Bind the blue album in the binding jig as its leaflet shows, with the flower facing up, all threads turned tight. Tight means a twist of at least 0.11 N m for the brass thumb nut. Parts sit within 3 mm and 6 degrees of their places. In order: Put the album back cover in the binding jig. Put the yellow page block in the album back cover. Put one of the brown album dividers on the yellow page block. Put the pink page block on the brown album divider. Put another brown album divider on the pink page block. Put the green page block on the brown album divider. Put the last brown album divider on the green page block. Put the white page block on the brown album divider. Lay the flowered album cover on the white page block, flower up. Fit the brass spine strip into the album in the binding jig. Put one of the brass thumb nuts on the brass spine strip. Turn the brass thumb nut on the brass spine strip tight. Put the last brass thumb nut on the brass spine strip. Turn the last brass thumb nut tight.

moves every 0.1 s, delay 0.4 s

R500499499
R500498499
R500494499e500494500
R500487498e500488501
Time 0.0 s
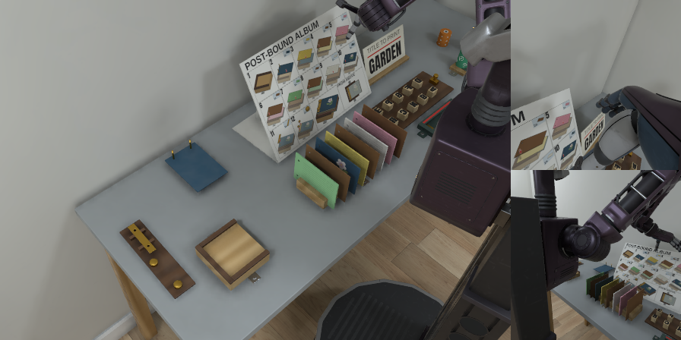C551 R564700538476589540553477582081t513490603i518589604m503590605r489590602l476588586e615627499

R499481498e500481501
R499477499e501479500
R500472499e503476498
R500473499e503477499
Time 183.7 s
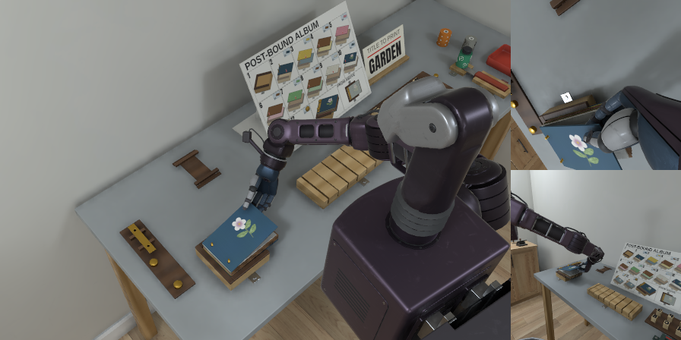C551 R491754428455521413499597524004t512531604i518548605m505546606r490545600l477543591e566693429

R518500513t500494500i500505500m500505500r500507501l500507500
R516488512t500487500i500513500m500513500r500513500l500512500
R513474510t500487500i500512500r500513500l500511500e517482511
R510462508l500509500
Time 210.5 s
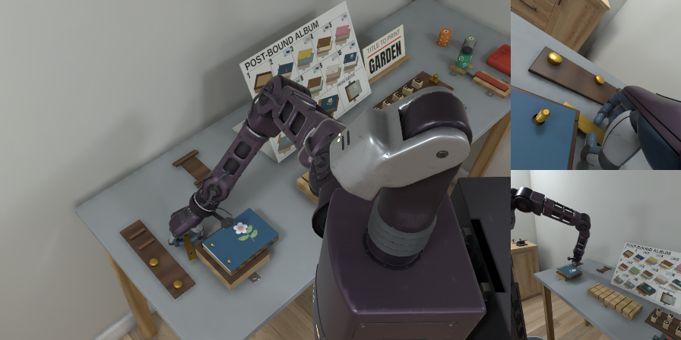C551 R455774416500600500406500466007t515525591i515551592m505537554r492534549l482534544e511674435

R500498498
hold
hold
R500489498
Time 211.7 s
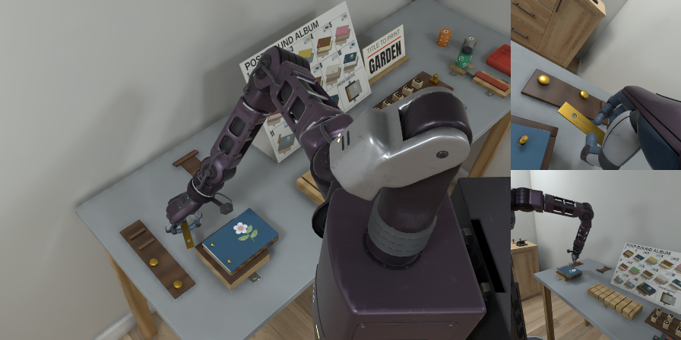C551 R456759415500600499407500463007t515525591i515551592m505538553r492535548l482535543e511660439

R513500482497484500500
R513500483497485500500
R509500486497487500500
R507500491498492500500
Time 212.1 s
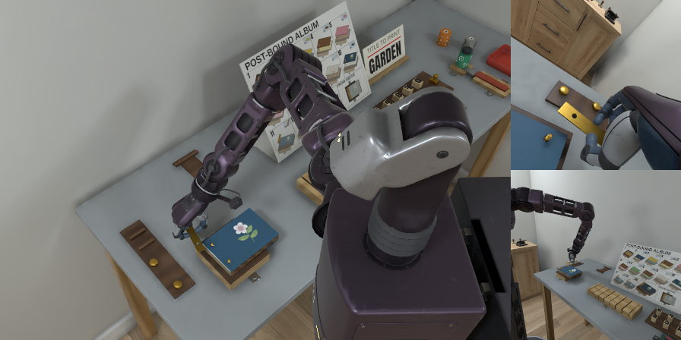C551 R462758408501600495419498442007t515525591i515551592m505538553r492535548l482535543e517662440

R503500495499496500500
hold
hold
hold
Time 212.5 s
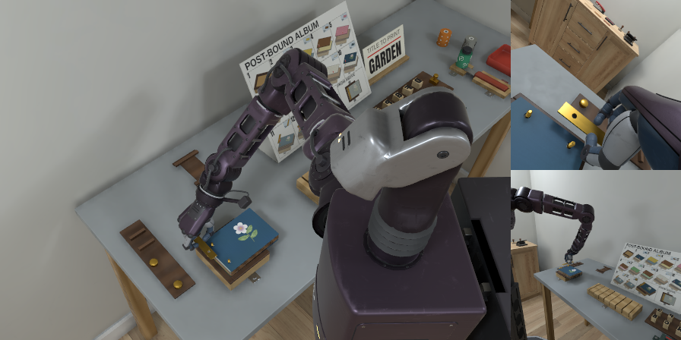C551 R466758404502600492428496430007t515525591i515551592m505538553r492535548l482535543e518664440

hold
R508499496501500499500
R517499494501500498500
R522499492502501498500
R522500493502501498500
R516500494
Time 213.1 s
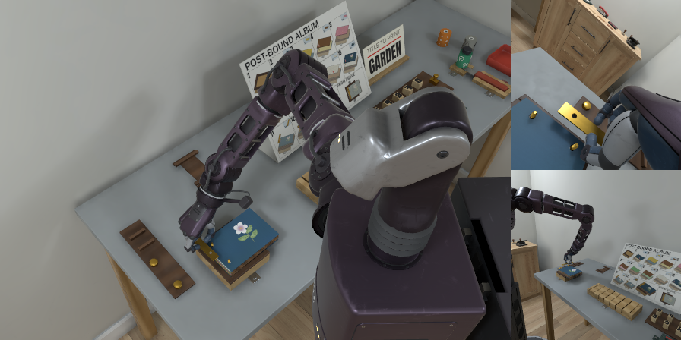C551 R466758403502600492429496430007t515525591i515551592m505538553r492535548l482535543e519664440

R511502495501500499500
R505503497
R500503498
R499503498
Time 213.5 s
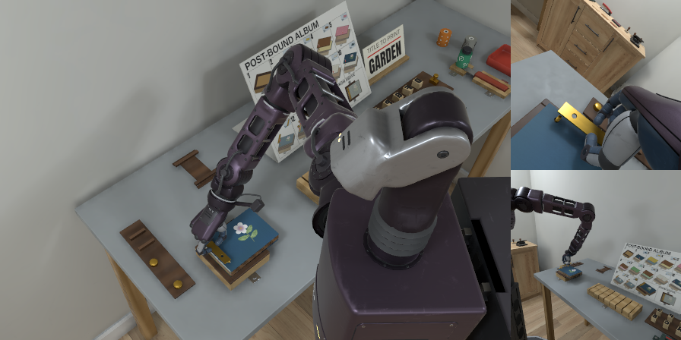C551 R475758401505600494428500430007t515525591i515551592m505538553r492535548l482535543e521661441

R498502498
R499502498
R500502499
hold
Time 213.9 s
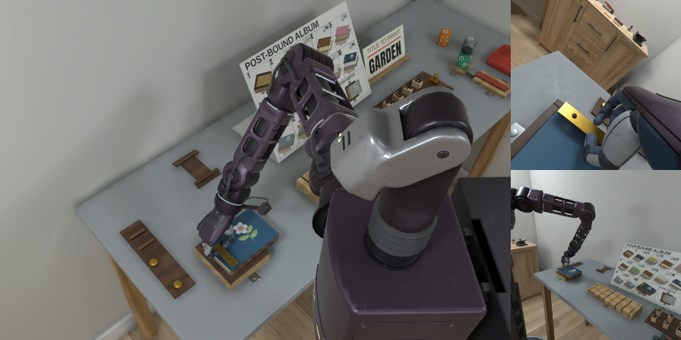C551 R477760400506600495428500430007t515525591i515551592m505538553r492535548l482535543e521662441

hold
hold
hold
R499499498
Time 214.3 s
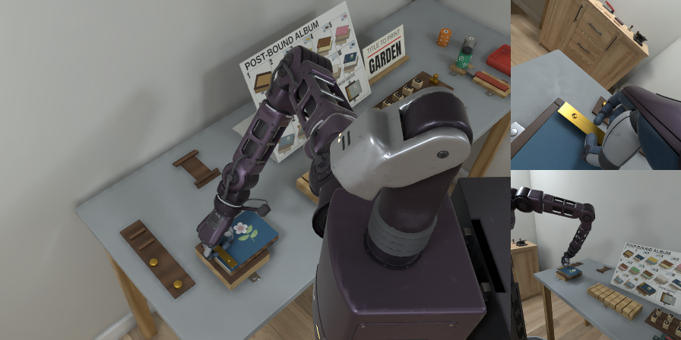C551 R476761401506600495428500430007t515525591i515551592m505538553r492535548l482535543e521663440

hold
hold
R499499498t499507497r499501499
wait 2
R499502498
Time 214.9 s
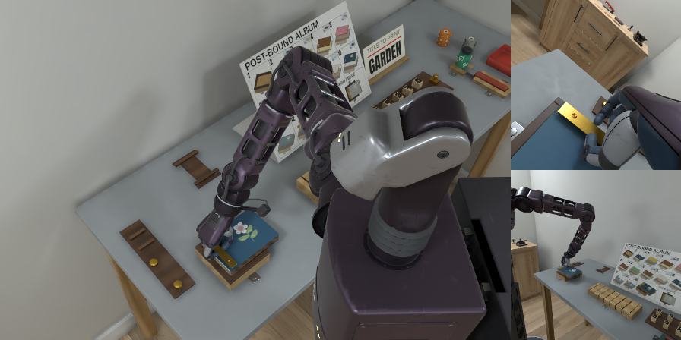C551 R476761400506600495428500430007t515525591i515551592m505538553r492535548l482535543e521663440

R499504498t500505498i501495498
R500503499t500502499i500498499
R500501499t500499500i500501500
Rt500496500i500503500
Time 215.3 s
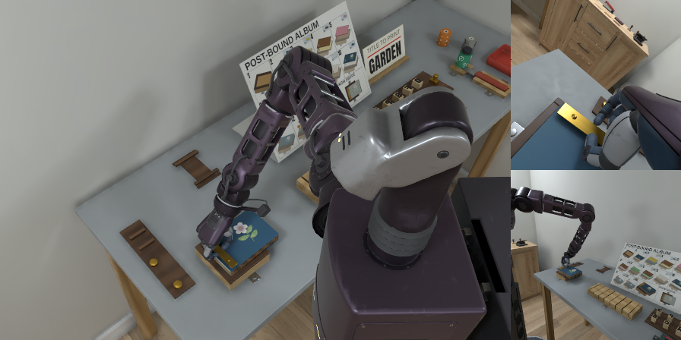C551 R476761400506600495428500430007t514525591i515551592m505538553r491536547l482535543e520663440

Rt499494500i499506500
Rt500496500i499508500m500499504r500498502l500500501
Rm500500505r501498503l500498505
Ri500503500m500500505r500498506
